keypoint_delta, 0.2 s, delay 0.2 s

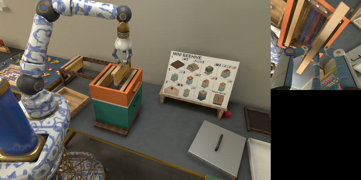R -63 465 821, -4 100 2, 94 5 -34, 18, tips 0 -22 146, 11 9 144, -12 9 144. Base. Camera 884, 0 62 78, 100 0 0

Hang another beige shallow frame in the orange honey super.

R507509501503498498476499508t500509496i495494497m505495497
